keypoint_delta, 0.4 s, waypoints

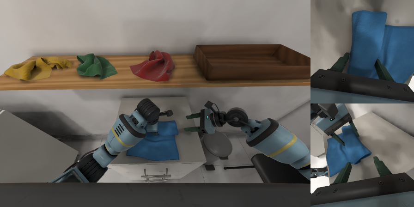R 172 482 284, -74 63 23, 31 0 95, 66. L 2 528 289, 14 97 18, -4 19 -98, 75. Base. Head 0 49. Camera 1323, 0 75 66, 100 0 0

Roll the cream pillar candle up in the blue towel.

L500501498501498507500504488 B500500500 E500499
